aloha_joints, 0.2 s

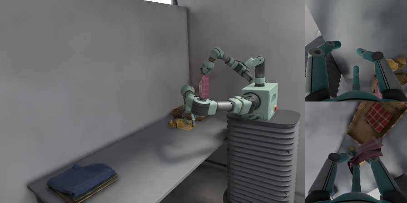R joints 119 39 -75 88 -140 129 1, 572 -245 1210, 55 0 -84, -84 0 -55, 0, tips 0 -9 146, 3 5 147, -7 5 143. L joints 109 68 -95 119 -112 112 40, 403 323 950, 3 -10 -99, 91 42 -1, 63, tips 0 10 147, 43 -25 147, -50 -29 147. Torso joints 269. Base. Camera -371 1634 1492, 63 -74 -24, -78 -63 -8
[1.906, 1.183, -1.665, 2.078, -1.959, 1.949, 0.701, 0.44, 0.000, 0.010, 0.147, 0.043, -0.025, 0.147, -0.050, -0.029, 0.147, 2.081, 0.688, -1.301, 1.529, -2.440, 2.245, 0.019, 0.00, 0.000, -0.009, 0.146, 0.003, 0.005, 0.147, -0.007, 0.005, 0.143, 0.269, 0.000, 0.000, 0.000]

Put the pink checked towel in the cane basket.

[1.906, 1.183, -1.665, 2.079, -1.959, 1.949, 0.701, 0.44, 0.000, 0.010, 0.147, 0.043, -0.025, 0.147, -0.051, -0.029, 0.146, 2.082, 0.687, -1.301, 1.526, -2.440, 2.246, 0.018, 0.31, 0.000, 0.022, 0.122, -0.033, -0.019, 0.105, 0.025, -0.015, 0.112, 0.269, 0.000, 0.000, 0.000]
